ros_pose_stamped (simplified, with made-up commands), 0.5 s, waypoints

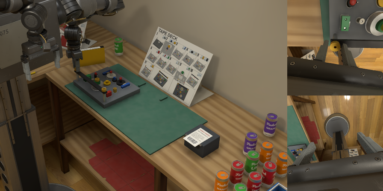R 316 -30 534, 0 0 -100, 0 -100 0, 110. L -191 453 123, 0 0 -100, 96 -29 0, 34. Base. Camera 1506 -687 1335, -59 57 -57, 70 72 0
right_pose: {position: {x: 0.3155, y: -0.0298, z: 0.5343}, orientation: {x: -1.000, y: 0.001, z: 0.000, w: 0.000}}
right_gripper: {position: 0.1100}
left_pose: {position: {x: -0.1914, y: 0.4531, z: 0.1232}, orientation: {x: 0.802, y: 0.597, z: 0.000, w: 0.001}}
left_gripper: {position: 0.0343}
base: {forward: 0.0000, left: 0.0000, turn_left: 0.000}

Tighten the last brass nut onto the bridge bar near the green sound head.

right_pose: {position: {x: 0.3156, y: -0.0297, z: 0.5343}, orientation: {x: -1.000, y: 0.000, z: 0.000, w: 0.000}}
left_pose: {position: {x: -0.1919, y: 0.4530, z: 0.1238}, orientation: {x: 0.290, y: 0.957, z: 0.000, w: 0.001}}
base: {forward: 0.0000, left: 0.0003, turn_left: 0.000}
